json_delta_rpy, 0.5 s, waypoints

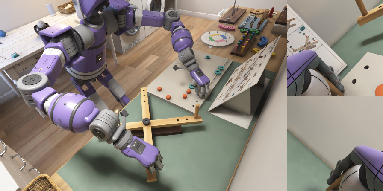R 691 -348 146, 18 3 -98, 97 17 18, 8, tips 16 34 125, 24 57 125, 6 56 126, -10 41 61. L 639 150 36, 19 -7 -98, -92 33 -21, 8, tips 15 -33 124, 24 -55 126, 6 -57 125, -10 -40 62. Base. Camera 876 -542 736, -49 52 -70, 79 61 -10

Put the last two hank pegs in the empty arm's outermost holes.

{"right": {"position": {"x": 0.6, "y": 0.1, "z": 0.0}, "grip": 0.00, "thumb": {"thumb_x": -1.0, "thumb_y": 5.0, "thumb_z": -2.0}, "index": {"index_x": -1.0, "index_y": -1.6, "index_z": -0.3}, "middle": {"middle_x": -0.1, "middle_y": -2.3, "middle_z": -1.2}, "ring": {"ring_x": 0.0, "ring_y": 0.0, "ring_z": -0.1}}, "left": {"position": {"x": 0.0, "y": -0.2, "z": 35.4}, "rotation": {"roll": 0.0, "pitch": 0.1, "yaw": 0.0}, "grip": 0.00, "thumb": {"thumb_x": 1.0, "thumb_y": -5.3, "thumb_z": -1.5}, "index": {"index_x": -0.8, "index_y": 2.9, "index_z": -1.0}, "middle": {"middle_x": -0.1, "middle_y": 1.0, "middle_z": -0.5}, "ring": {"ring_x": 0.0, "ring_y": -1.0, "ring_z": -1.4}}, "base": {"forward": 0.1, "left": 0.1, "turn_left": 0.0}}
